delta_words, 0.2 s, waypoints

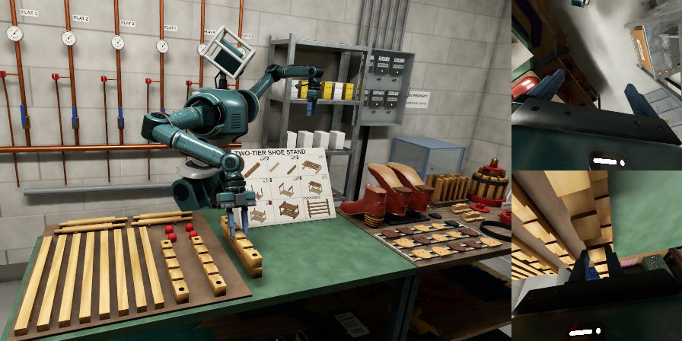R -17 480 958, 16 91 -38, 93 0 38, 29. L 308 215 1857, 0 100 0, 34 0 94, 110. Base. Camera 578, 2 28 96, 100 -7 0

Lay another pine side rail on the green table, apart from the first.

R right 51 down 4 away 27 tipaway 0 close 29 L right 0 B500500500
